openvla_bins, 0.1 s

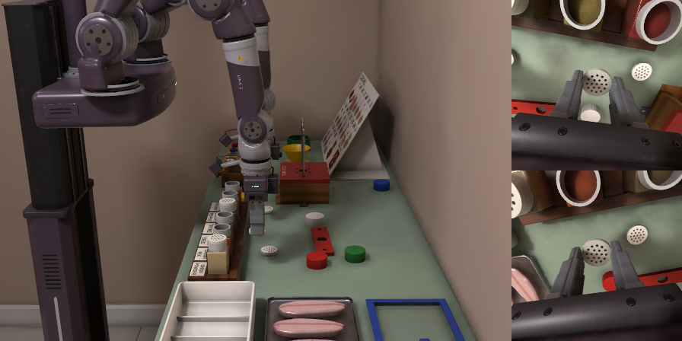R 4 120 1408, 3 95 31, 4 -31 95, 37. L 15 44 1641, 3 95 31, 6 -31 95, 37. Base. Camera 649, -3 -95 -31

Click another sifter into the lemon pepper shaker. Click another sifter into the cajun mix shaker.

118 119 126 128 129 128 72 115 122 122 127 126 127 72 128 128 128
